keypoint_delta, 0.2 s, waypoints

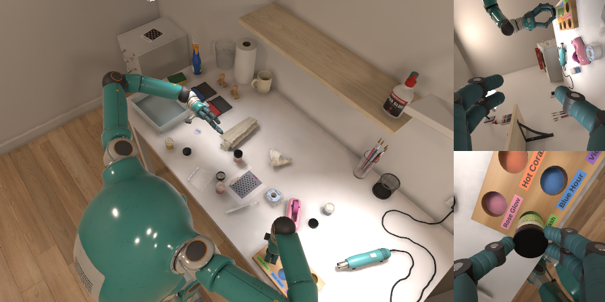R 200 1201 376, -1 100 1, -35 0 -94, 33, tips 0 -25 145, 12 24 145, -12 25 146. L -11 1048 837, 63 0 -77, 26 94 21, 60, tips 0 39 145, 12 -38 146, -12 -38 146. Base. Camera 1305, 2 82 57, 100 -3 0

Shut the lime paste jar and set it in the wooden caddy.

R514507493472497496482498524t500531486i500475491m500474490 L500500500499496499501504501t500500500i500500500m500500500 B500500500
